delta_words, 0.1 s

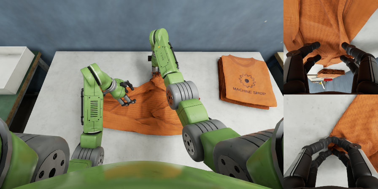R 94 685 516, 5 100 0, 2 0 -100, 0, tips 18 -3 146, 18 7 147, -18 11 148, -18 -4 147. L -61 617 306, 46 88 12, -18 -5 98, 50, tips 19 33 147, 18 -33 146, -18 -33 147, -18 33 147. Base. Head 0 63. Camera 718, 0 89 45, 100 0 0

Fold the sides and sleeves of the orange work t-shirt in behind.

R right 0 open 20t500484501i500512500m500509499r500484500 L open 1t500500500i500500500m500500500r500500500 B500500500
